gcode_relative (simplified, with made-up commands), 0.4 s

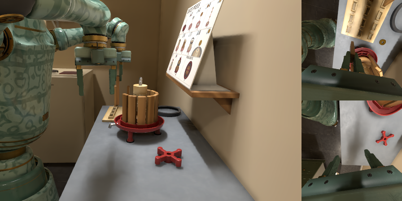R 394 -227 230, 4 -12 -99, 95 30 0, 76. L 437 112 218, 0 0 -100, 100 0 0, 11. Base. Camera 485 -851 362, 10 96 -24, 99 -10 4

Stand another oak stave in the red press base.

T2 G91 G1 X15.9 Y-86.0 Z-11.4 A0.1 B0.1 C2.0 S0.0
